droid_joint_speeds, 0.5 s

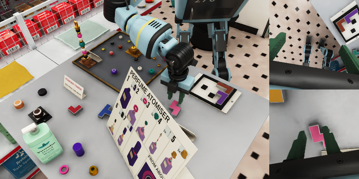R joints 125 36 -105 89 91 -76 84, 573 -210 36, 0 0 -100, 52 85 0, 34. L joints 140 33 -83 99 -74 103 -111, 501 143 282, 1 0 -100, 1 -100 0, 110. Torso joints 301. Base. Camera 1149 -288 710, -68 -9 -73, -5 100 -7

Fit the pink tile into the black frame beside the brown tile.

[-0.06, -0.01, -0.01, -0.02, -0.04, 0.05, -0.01, 0.69, 0.00, 0.00, 0.00, 0.00, 0.00, 0.00, 0.00, 0.00, 0.000, 0.000, 0.000, 0.000]
